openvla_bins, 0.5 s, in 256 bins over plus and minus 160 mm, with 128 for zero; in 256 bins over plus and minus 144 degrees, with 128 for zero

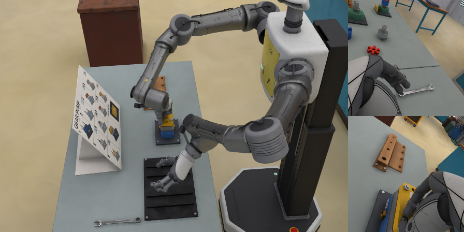R -50 19 1744, 4 75 66, 19 -66 73, 2, tips 17 38 124, 19 64 124, 7 48 68, -11 47 60. L -61 212 1456, -76 31 58, 12 -80 59, 68, tips 12 -9 134, 26 -93 135, 7 -93 135, -11 -44 71. Base. Camera 1279, -3 -75 -66

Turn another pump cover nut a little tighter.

128 128 128 128 128 128 26 127 123 127 127 134 127 128 126 135 128 127 134 128 128 128 128 128 128 167 128 128 128 128 128 128 128 128 128 128 128 128 128 128 128
